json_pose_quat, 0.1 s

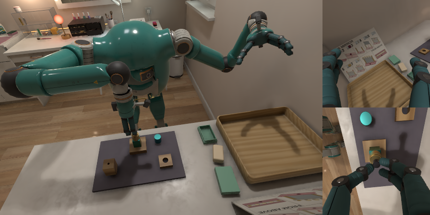R 450 -58 128, 6 -1 -100, 100 -7 6, 8, tips 0 -13 145, 12 14 147, -12 12 146. L 407 437 333, 88 -41 -22, -47 -79 -40, 126, tips 0 75 145, 12 -74 147, -12 -74 147. Base. Camera 880 5 604, -74 10 -67, 18 98 -6
{"right": {"position": [0.450, -0.058, 0.128], "rotation": [0.022, 0.730, 0.683, 0.019], "gripper": 0.008, "thumb": [0.000, -0.013, 0.145], "index": [0.012, 0.014, 0.147], "middle": [-0.012, 0.012, 0.146]}, "left": {"position": [0.407, 0.437, 0.333], "rotation": [0.004, 0.710, -0.326, 0.624], "gripper": 0.126, "thumb": [0.000, 0.075, 0.145], "index": [0.012, -0.074, 0.147], "middle": [-0.012, -0.074, 0.147]}, "base": [0.000, 0.000, 0.000]}

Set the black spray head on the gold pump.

{"right": {"position": [0.450, -0.059, 0.127], "gripper": 0.007, "thumb": [0.000, -0.012, 0.145], "index": [0.012, 0.012, 0.147]}}
